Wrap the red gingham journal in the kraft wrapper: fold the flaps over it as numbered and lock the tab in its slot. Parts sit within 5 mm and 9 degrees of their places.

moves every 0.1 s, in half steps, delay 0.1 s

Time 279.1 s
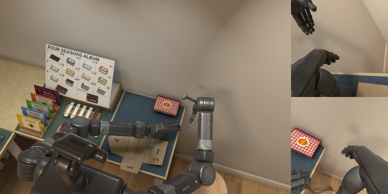C556 R571815442481598491537516591096t515479618i521615619m504615620r487616617l472613596e564788350 L543854428542590515416545470096t515512623i521394624m504394625r487393622l472396602e426802409

L499456484500500502500
L465448488500500502500
L429452478
L398466468498500504500e404494532
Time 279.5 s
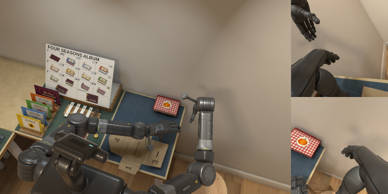C556 R571815442481598491537516591096t515479618i521615619m504615620r487616617l472613596e564788350 L536845424541590515415543470096t515512623i521394624m504394625r487393622l472396602e417800414

R494498498 L384480461e396496524
R492506502 L378488459498500504500
R486518505 L382492457498500504500
R475536511 L388496459498500504500
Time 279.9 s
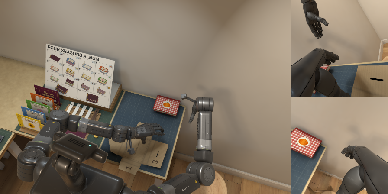C556 R569817442481598491537516591096t515479618i521615619m504615620r487616617l472613596e563789350 L511842416538591514414541469096t515512623i521394624m504394625r487393622l472396602e394800417

R469548516 L390498461498502504500
R465554518 L392502462498502506500e405488486
R461556518500498500500 L396504462e409486483
R463554518 L402504464498500504500
